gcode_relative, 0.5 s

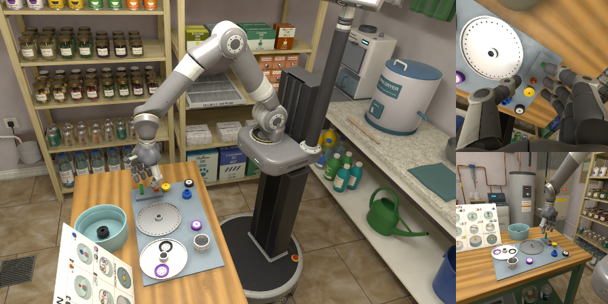R 583 -60 121, 6 0 -100, 28 -96 2, 42, tips 0 -33 176, 30 31 178, 0 31 178, -30 31 178. Base. Camera 846 909 987, -44 -68 -59, -86 50 7

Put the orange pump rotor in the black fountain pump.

G91 G1 X-32.7 Y-16.1 Z-13.6 A0.3 B-0.5 C-1.0 S42.1
